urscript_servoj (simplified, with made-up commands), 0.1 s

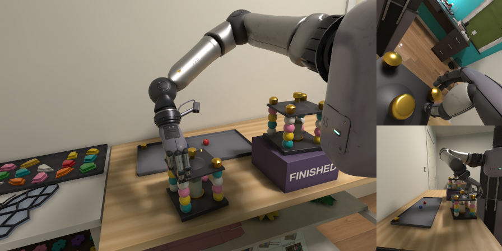R joints 116 53 44 110 138 53 92, 385 -113 952, 1 -1 -100, -41 91 -1, 35, tips 12 16 105, 20 63 106, 5 63 106, -9 34 52. Torso joints 830. Base. Camera 255 316 1239, 22 -91 -36, -98 -20 -9
servoj([2.0186, 0.9298, 0.7724, 1.9263, 2.4153, 0.9286, 1.6048])
rq_move(145)
set_thumb([0.012, 0.016, 0.105])
set_index([0.020, 0.063, 0.106])
set_middle([0.005, 0.063, 0.106])
set_ring([-0.009, 0.034, 0.052])
set_torso([0.830])
set_base([0.000, 0.000, 0.0000])

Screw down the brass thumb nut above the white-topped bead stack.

servoj([1.9063, 0.7315, 0.8885, 1.7445, 2.4172, 1.3033, 1.1252])
rq_move(144)
set_thumb([0.012, 0.015, 0.105])
set_ring([-0.009, 0.034, 0.055])
set_base([0.000, 0.000, 0.0001])
